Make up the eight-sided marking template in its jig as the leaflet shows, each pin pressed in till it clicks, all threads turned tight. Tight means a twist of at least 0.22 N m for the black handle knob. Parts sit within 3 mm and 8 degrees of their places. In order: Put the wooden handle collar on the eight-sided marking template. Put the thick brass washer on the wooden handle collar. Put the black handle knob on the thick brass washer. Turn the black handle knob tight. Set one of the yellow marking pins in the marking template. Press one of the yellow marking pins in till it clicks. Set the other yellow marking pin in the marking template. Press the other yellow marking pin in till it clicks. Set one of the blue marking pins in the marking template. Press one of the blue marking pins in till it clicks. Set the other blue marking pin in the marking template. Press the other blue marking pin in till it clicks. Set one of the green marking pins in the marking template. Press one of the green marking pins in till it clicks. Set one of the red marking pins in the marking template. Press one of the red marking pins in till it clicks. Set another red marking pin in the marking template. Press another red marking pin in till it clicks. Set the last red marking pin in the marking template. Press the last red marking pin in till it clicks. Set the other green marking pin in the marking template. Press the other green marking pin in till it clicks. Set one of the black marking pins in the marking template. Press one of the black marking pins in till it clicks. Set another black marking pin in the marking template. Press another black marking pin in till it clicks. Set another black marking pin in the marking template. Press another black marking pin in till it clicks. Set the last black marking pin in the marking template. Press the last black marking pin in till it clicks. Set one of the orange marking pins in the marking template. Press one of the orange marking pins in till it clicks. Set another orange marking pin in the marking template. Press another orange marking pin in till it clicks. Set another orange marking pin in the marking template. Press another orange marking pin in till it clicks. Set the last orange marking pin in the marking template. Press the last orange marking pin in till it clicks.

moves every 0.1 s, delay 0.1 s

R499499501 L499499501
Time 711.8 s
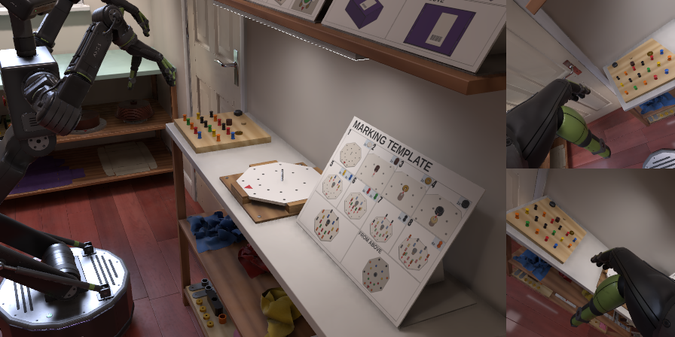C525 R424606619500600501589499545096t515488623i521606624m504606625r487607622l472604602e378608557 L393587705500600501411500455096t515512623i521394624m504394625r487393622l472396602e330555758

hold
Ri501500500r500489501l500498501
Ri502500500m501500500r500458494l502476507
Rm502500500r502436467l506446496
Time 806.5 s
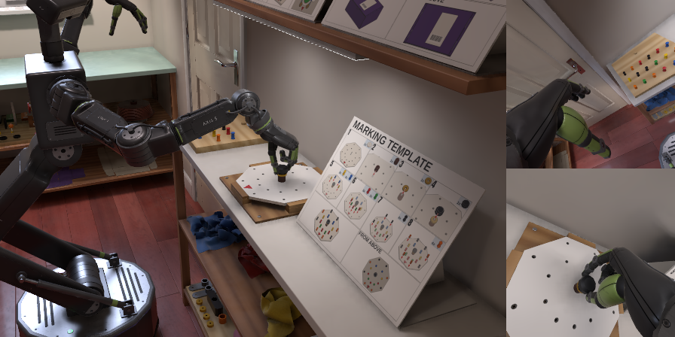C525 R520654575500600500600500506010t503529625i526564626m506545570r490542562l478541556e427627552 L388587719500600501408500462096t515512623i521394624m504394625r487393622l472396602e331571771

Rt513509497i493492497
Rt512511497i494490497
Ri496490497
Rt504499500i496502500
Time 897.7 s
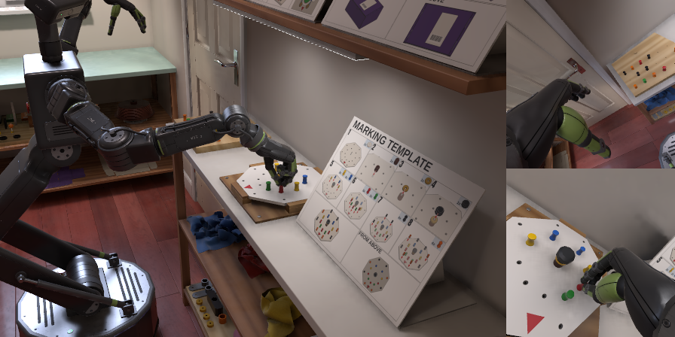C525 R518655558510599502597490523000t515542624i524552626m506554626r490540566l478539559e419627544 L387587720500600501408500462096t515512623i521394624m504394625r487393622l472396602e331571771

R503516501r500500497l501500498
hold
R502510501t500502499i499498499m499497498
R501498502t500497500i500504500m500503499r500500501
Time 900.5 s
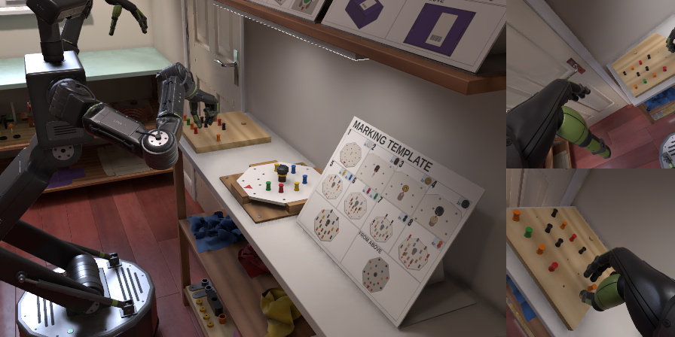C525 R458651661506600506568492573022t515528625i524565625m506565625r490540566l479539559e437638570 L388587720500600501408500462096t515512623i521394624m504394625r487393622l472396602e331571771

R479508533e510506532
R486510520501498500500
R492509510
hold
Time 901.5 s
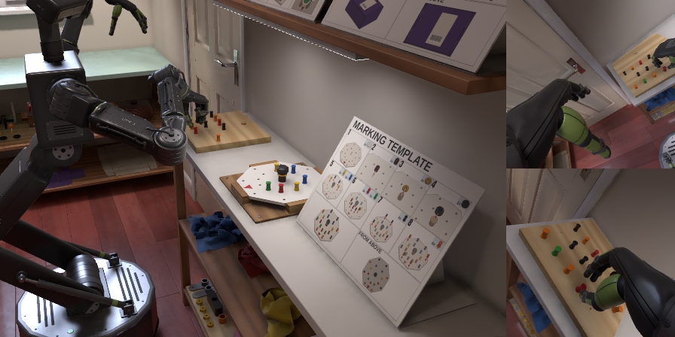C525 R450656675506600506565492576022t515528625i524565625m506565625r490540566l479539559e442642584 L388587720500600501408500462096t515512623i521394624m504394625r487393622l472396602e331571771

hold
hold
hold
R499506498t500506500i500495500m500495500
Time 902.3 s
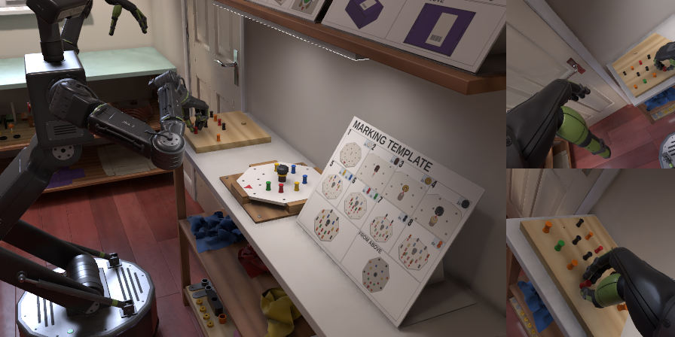C525 R450661674506600506565492576011t515534625i524560625m506560625r490540566l479539559e440644582 L388587720500600501408500462096t515512623i521394624m504394625r487393622l472396602e331571771

Rt500505500i500495500m500495500
Rt500500499i500499500m500494500
Rt500505498i499497499m500498499
Rt501511496i499495498m500496497r500501498l500500498
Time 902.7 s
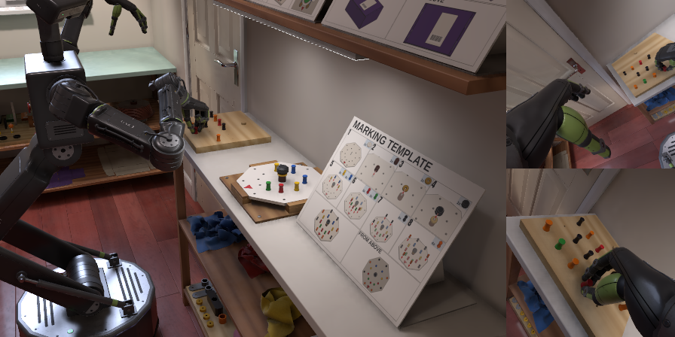C525 R450662674506600506565492576006t515535625i524558626m506556626r490540566l479539559e440645582 L388587720500600501408500462096t515512623i521394624m504394625r487393622l472396602e331571771

Rt501513496r500500497
R499498500i499495498l501500497
R499489500t500510497r500500497
R500480499i499494498r500500497l501501498
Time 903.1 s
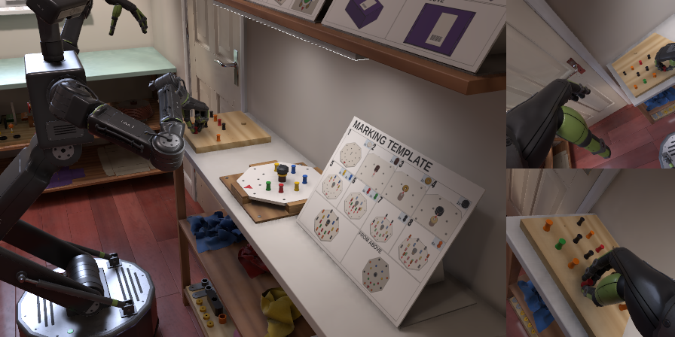C525 R450662674506600506565492576005t515537624i524557626m506556625r490540563l479539557e440645582 L388587720500600501408500462096t515512623i521394624m504394625r487393622l472396602e331571771

R502477496l500500498
R505478492500502500500t501510497r500500497l500500498
R512483480500504500500
R520488468500506500500r500500497l500501498
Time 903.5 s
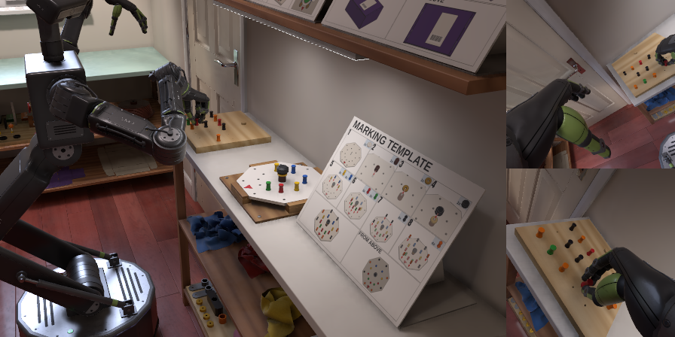C525 R452653671506600506566492574004t515537624i524557626m506556625r491540560l479540554e442640583 L388587720500600501408500462096t515512623i521394624m504394625r487393622l472396602e331571771

R525492459500508500500
R528495456500509500500
R529497454500511500500r499501498l500501498
R529498454500512500500
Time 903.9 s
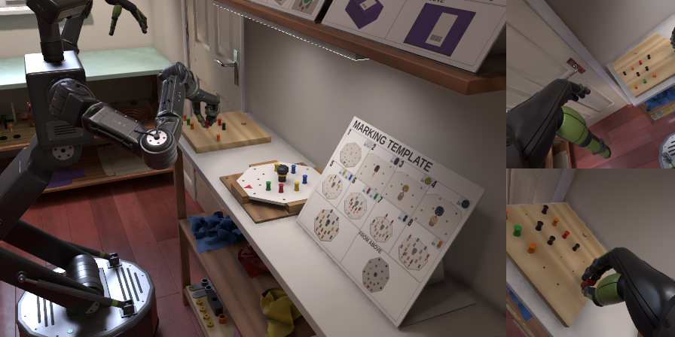C525 R463650654506600505575492566004t515537624i524557626m506556625r491540558l479541553e437637569 L388587720500600501408500462096t515512623i521394624m504394625r487393622l472396602e331571771

R529499455499513500500
R529498455499514500500r500502499
R529498455500514500500
R529498455500514499500
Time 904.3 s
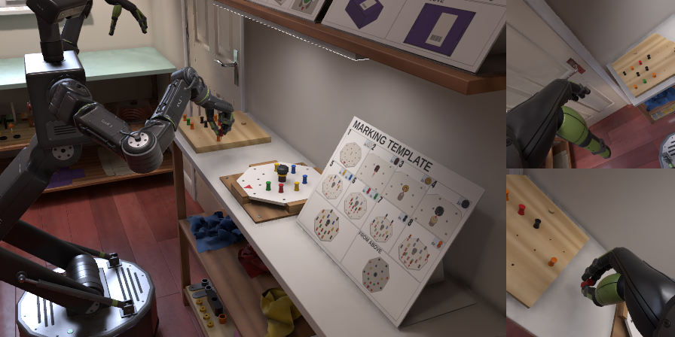C525 R476649634507600504587492549004t515537624i524557626m506556625r490542556l478542551e429633555 L388587720500600501408500462096t515512623i521394624m504394625r487393622l472396602e331571771

R529499455500514499500e484488481
R529499455500513500500e486488484
R529498455500513500500
R529498455499512500500
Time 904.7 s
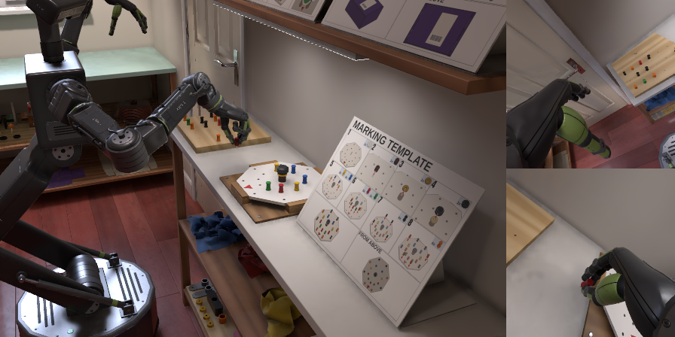C525 R489649614507600503595492531004t515537624i524557626m506556625r490543556l478542551e422629547 L388587719500600501408500462096t515512623i521394624m504394625r487393622l472396602e331571771

R529500455499511499500t502512496i498493497m499494497
R529501456499510499500t502510497i498494498m499495498
R526502460500508500500t502512496i498493497
R522504466500506500500t502514495m500495497
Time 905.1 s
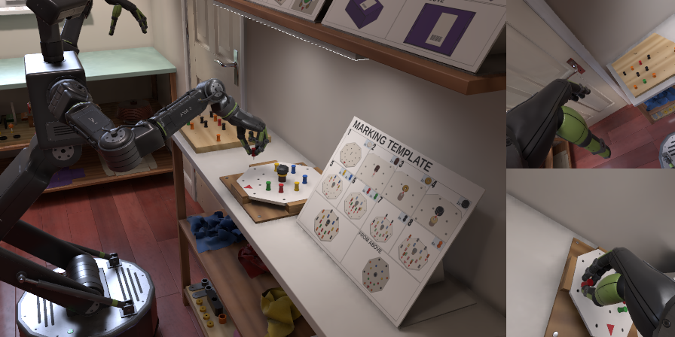C525 R501649595508600501598492516004t515537624i524557625m506556625r490543556l478542551e418627544 L388587719500600501408500462096t515512623i521394624m504394625r487393622l472396602e331571771

R514508478499504499500i498492497m500494497
R507509489499502499500
R502506496
R500501500m500495498
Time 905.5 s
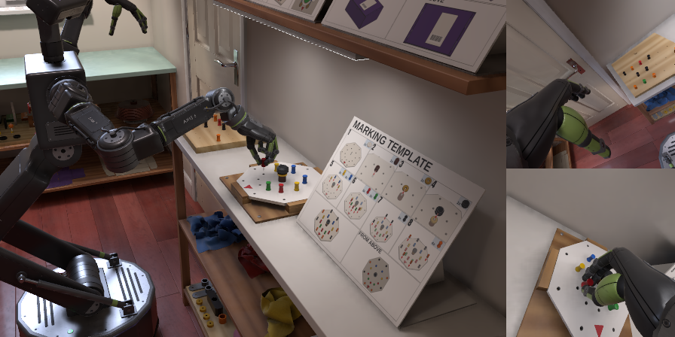C525 R507653586508600501599492511004t516538624i524557625m506556625r490543556l478542551e418627543 L388587719500600501408500462096t515512623i521394624m504394625r487393622l472396602e331571771

Rt501509497i499493498m500497499
hold
hold
hold
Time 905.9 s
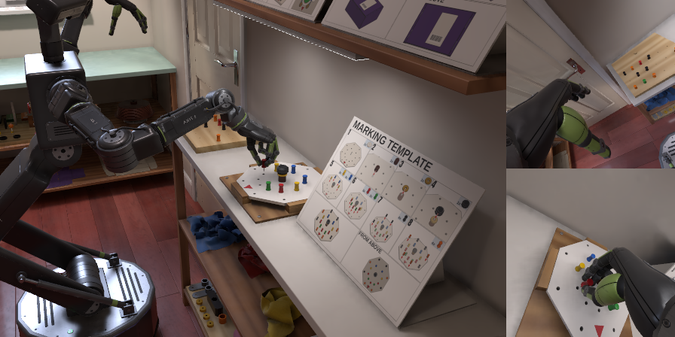C525 R507653586508600500599492511004t516537624i524557626m506556625r490543556l478542551e417627543 L388587719500600501408500462096t515512623i521394624m504394625r487393622l472396602e331571771

R499499502
R499498503
hold
hold
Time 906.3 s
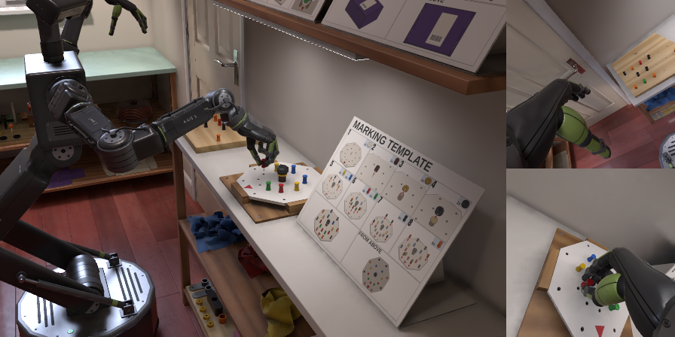C525 R507653586508600500599492511004t516537624i524557626m506556625r490543556l478542551e418627543 L388587719500600501408500462096t515512623i521394624m504394625r487393622l472396602e331571771

hold
R499502500t501512496i498492497m500495498
R498505500t501513496
R498507500
R499507500
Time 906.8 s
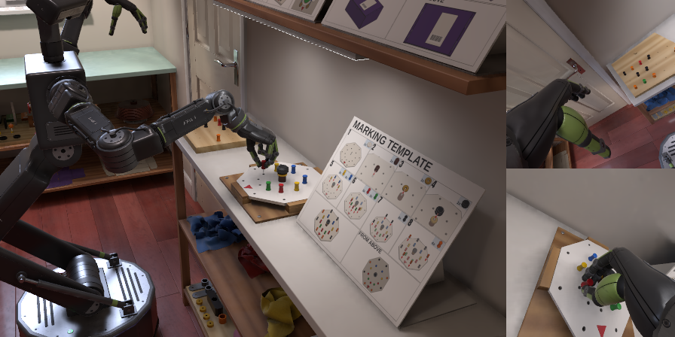C525 R507655586508600500599492511004t515537624i524557625m506556625r490543556l478542551e417627543 L388587719500600501408500462096t515512623i521394624m504394625r487393622l472396602e331571771

R499507500
R499508500
R499510500t502515495i498491497m500494497
R499511500500500501500t502517494i498490496m500493497
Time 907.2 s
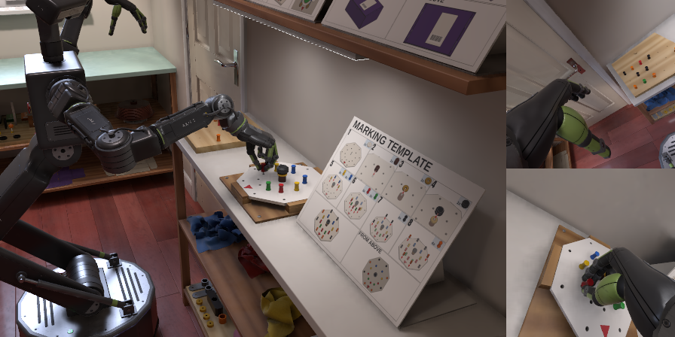C525 R507657586509600500599491511004t515537624i524557625m506556625r490543556l478542551e416627542 L387587720500600501408500462096t515512623i521394624m504394625r487393622l472396602e331571771

R499508500t502519493i498489496m499492497
hold
Rm499492496
hold
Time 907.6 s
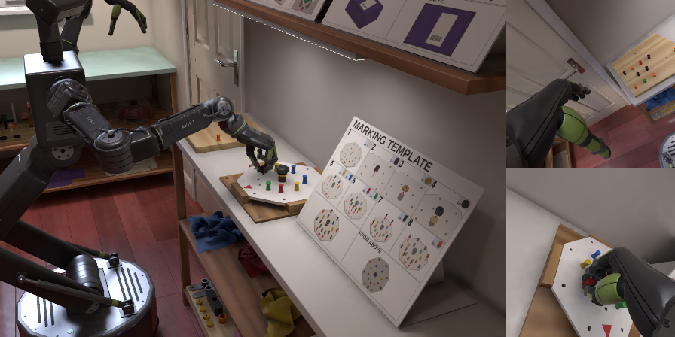C525 R507658586509600501599491511002t515539624i525557625m505554625r490543556l478542551e416627542 L387587720500600501408500462096t515512623i521394624m504394625r487393622l472396602e331571771

R500506500t502513495i497491496m500495497
R500503500t501504499i499497499m500498500
R500500500t500499500i500501500m500501500
R500498501t500497500i500503500m500503500
R501495501t500495500i500505500m500505500
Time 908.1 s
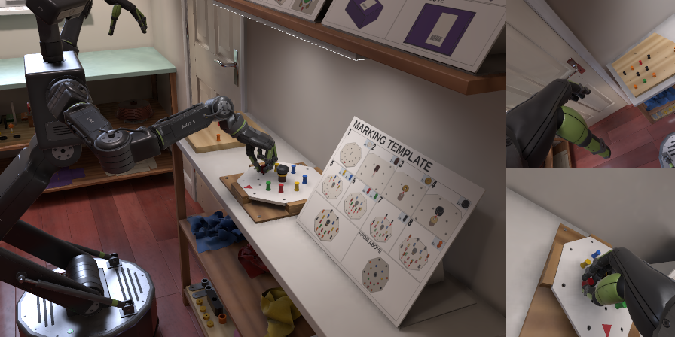C525 R507658586509600501599491511004t515538624i525558626m505555625r490543556l478542551e416627542 L387587720500600501408500462096t515512623i521394624m504394625r487393622l472396602e331571771

R502485501t500494500m500507500r500500503l500500503
R503477501m501506500r500499504l500499503
R502483501t500498500i499500500m501503500r500498507l501498506
Rr500499504l500499503
